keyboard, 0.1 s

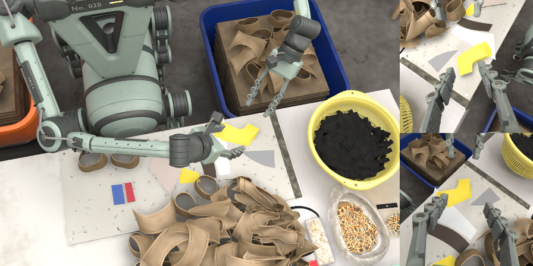R 100 1064 457, 52 73 43, 64 0 -77, 71. L 190 1071 567, -39 76 -52, -80 0 60, 47. Camera 1897, 2 91 41, 100 -2 0

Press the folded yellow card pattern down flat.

R> a2 r5 w3 z19 L> d1 r7 w5 z40
